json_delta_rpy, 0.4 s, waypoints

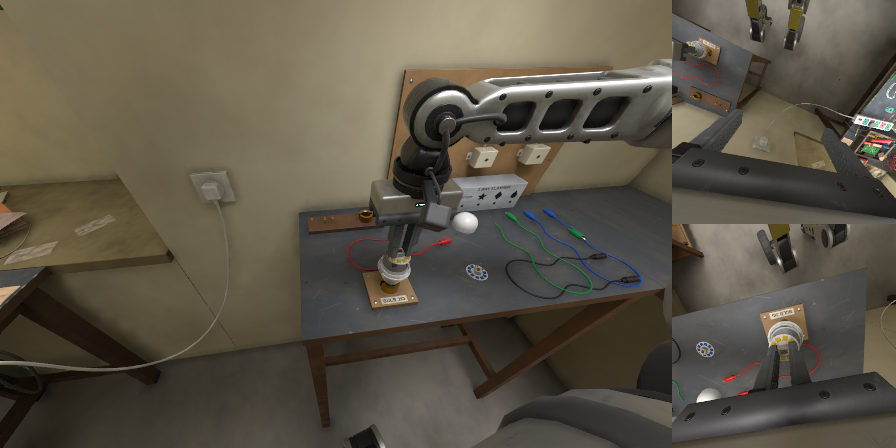R 329 -219 970, 0 0 -100, 21 98 0, 14. L 382 132 1284, 0 0 -100, 0 100 0, 110. Base. Head -20 40. Camera 120 -28 1242, 72 -26 -64, -34 -94 0

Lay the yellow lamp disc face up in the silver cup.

{"right": {"position": {"x": -0.3, "y": 2.8, "z": -4.6}, "rotation": {"roll": 0.3, "pitch": 0.0, "yaw": 0.5}, "grip": 0.09}, "left": {"position": {"x": -0.4, "y": -0.8, "z": 0.0}}, "base": {"forward": 0.0, "left": -0.1, "turn_left": 0.0}, "head": {"pan": 0.1, "tilt": 0.0}}
